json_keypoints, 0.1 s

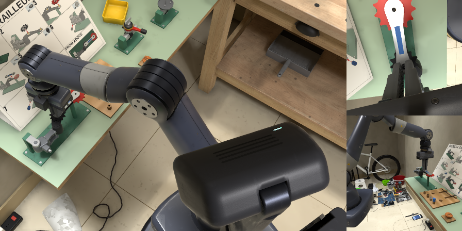R 522 253 121, 0 0 -100, -87 -50 0, 6. Base. Camera -107 352 1147, 37 -31 -87, -56 -83 6
{"arm": {"points": [522.5, 252.7, 241.2, 533.4, 259.5, 121.2, 510.7, 246.6, 121.2]}, "base": [0.0, 0.0, 0.000]}

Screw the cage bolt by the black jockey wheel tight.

{"arm": {"points": [522.2, 253.0, 241.4, 532.5, 253.1, 121.4, 512.3, 253.0, 121.4]}, "base": [0.3, -0.1, 0.000]}
